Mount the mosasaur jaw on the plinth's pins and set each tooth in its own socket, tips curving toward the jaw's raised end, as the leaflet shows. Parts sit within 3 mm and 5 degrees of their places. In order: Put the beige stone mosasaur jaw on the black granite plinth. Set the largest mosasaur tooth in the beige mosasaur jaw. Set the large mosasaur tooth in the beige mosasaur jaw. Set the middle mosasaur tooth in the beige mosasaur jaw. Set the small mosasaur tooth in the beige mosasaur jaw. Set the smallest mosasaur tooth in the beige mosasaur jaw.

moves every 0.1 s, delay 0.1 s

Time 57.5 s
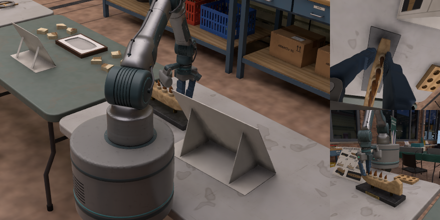C529 R524780777497600497422495438024e505643720

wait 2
R498498498
R498495497
R498484497
R498471498502500500540
R493456499506499497540
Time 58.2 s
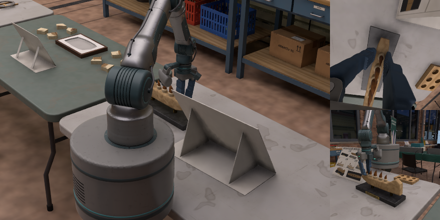C529 R524776777497600497422496438024e504638717

R487446499511498494540
R480444501521497492540
R476450501529497491524
R476457500530497492500
R477462500525497494500
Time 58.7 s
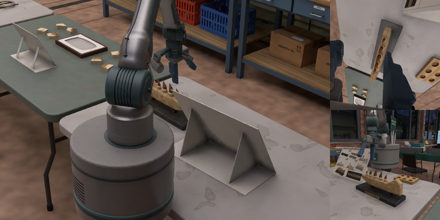C529 R515750777509594532426528439090e492612698

R480469501518497496500
R482476500512498498500
R485487500506499500500
R490496499503499500500
R495500499
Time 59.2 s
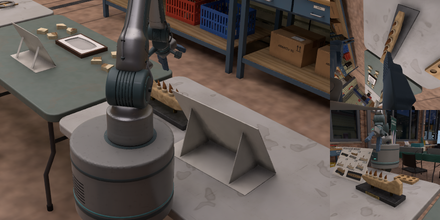C529 R506738778512583555430546445090e487605691

hold
hold
hold
hold
hold
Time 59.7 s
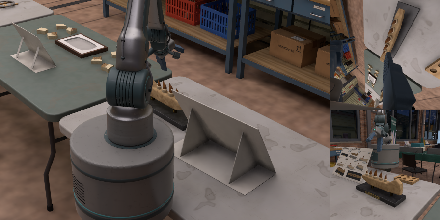C529 R505738778512582555430547445090e487605691

hold
hold
hold
hold
hold
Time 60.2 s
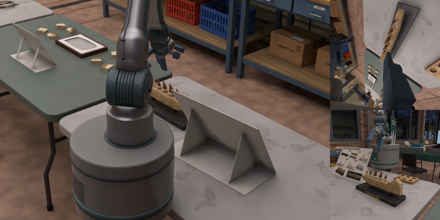C529 R505738778512582555430547445090e487605691

hold
hold
hold
hold
hold
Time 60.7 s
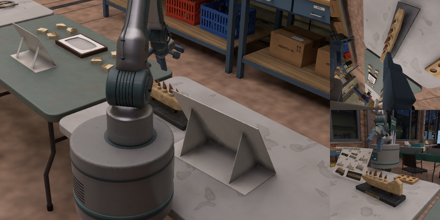C529 R505738778512582555430547445090e487605691

done
